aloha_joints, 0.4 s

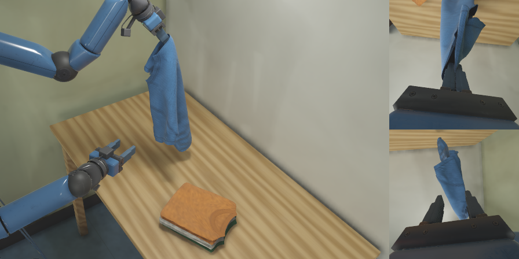R joints -9 -16 112 62 -30 -62, 515 -50 1107, 81 57 -14, -57 82 1, 50. L joints -10 55 89 -2 -110 10, 731 109 1375, 56 -6 -83, 0 100 -7, 6. Torso joints 834. Base. Camera 222 -1012 2016, 38 67 -64, 89 -45 6
[-0.174, 0.969, 1.554, -0.037, -1.928, 0.172, 0.07, -0.155, -0.277, 1.960, 1.077, -0.516, -1.076, 0.54, 0.834, 0.000, 0.000, 0.000]

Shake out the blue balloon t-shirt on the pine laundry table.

[-0.159, 0.987, 1.510, 0.012, -1.933, 0.290, 0.05, -0.155, -0.278, 1.961, 1.075, -0.517, -1.074, 0.54, 0.834, 0.000, 0.000, 0.000]
